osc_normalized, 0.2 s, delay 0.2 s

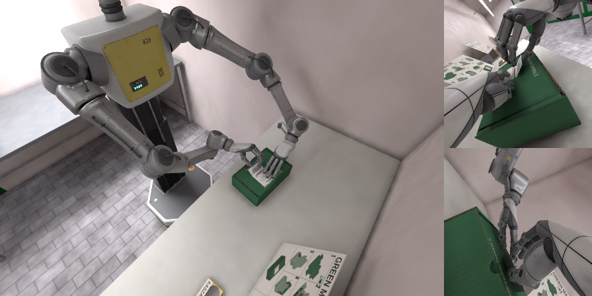R 554 179 913, 74 -8 -67, 59 55 59, 27, tips 15 27 133, 25 70 135, 6 70 135, -12 70 132. L 612 272 851, 1 -18 -98, -6 98 -18, 38, tips 31 -107 96, 29 -155 104, 5 -166 109, -19 -156 106. Base. Camera 826 -333 1723, -44 46 -77, 75 66 -5

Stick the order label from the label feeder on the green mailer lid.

[-0.055, 0.007, 0.006, -0.022, 0.002, 0.030, 0.47, 0.000, 0.007, -0.001, 0.000, 0.000, 0.000, 0.000, 0.000, 0.000, 0.000, 0.000, 0.000, -0.003, -0.001, 0.003, 0.000, 0.000, 0.000, 0.21, 0.006, -0.006, -0.008, 0.000, 0.000, 0.000, -0.003, 0.006, 0.002, 0.000, 0.000, 0.000, 0.000, 0.000, 0.000]
